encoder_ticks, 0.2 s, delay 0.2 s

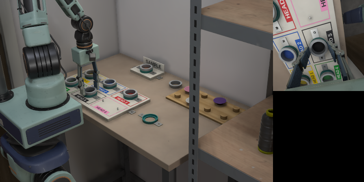R joints -71 27 -42 135 39 29 86, 308 183 49, 1 0 -100, -100 -3 -1, 58. Torso joints 399. Base. Camera -537 -1224 876, 54 70 -47, 77 -63 -5
1240,2360,1575,3589,2487,2374,3027,58,399,0,0,2048

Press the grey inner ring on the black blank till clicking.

1227,2350,1561,3588,2472,2384,3040,70,399,0,0,2048
